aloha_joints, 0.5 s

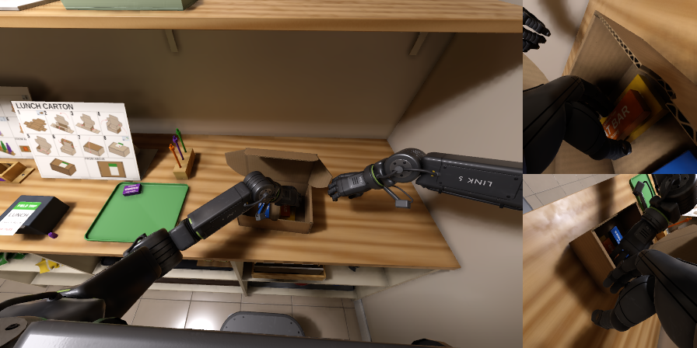R joints 101 63 -125 110 -76 37 117, 468 -231 132, 27 -14 -95, -3 99 -15, 32, tips 12 17 104, 18 62 106, 4 62 106, -10 62 102, -23 64 92. L joints 34 12 -55 88 -138 58 136, 495 -66 32, 35 2 -94, -3 100 1, 43, tips 13 -10 105, 17 -65 104, 3 -66 105, -11 -70 102, -24 -67 92. Torso joints 846. Base. Head 3 50. Camera 130 4 632, 64 3 -77, 5 -100 0
[0.586, 0.214, -0.951, 1.544, -2.410, 1.018, 2.374, 0.53, 0.013, -0.010, 0.105, 0.017, -0.065, 0.104, 0.003, -0.066, 0.105, -0.011, -0.070, 0.102, -0.024, -0.067, 0.092, 1.771, 1.100, -2.173, 1.928, -1.322, 0.646, 2.045, 0.40, 0.012, 0.017, 0.104, 0.018, 0.062, 0.106, 0.004, 0.062, 0.106, -0.010, 0.062, 0.102, -0.023, 0.064, 0.092, 0.846, 0.000, 0.000, 0.000, 0.053, 0.872]

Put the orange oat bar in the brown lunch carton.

[0.635, 0.240, -0.926, 1.693, -2.398, 1.161, 2.464, 0.52, 0.013, -0.013, 0.105, 0.018, -0.067, 0.106, 0.004, -0.066, 0.105, -0.011, -0.066, 0.102, -0.023, -0.068, 0.092, 1.774, 1.101, -2.174, 1.932, -1.325, 0.646, 2.049, 0.40, 0.013, 0.017, 0.105, 0.018, 0.062, 0.106, 0.004, 0.062, 0.106, -0.010, 0.062, 0.102, -0.023, 0.063, 0.092, 0.846, 0.000, 0.000, 0.000, 0.053, 0.872]
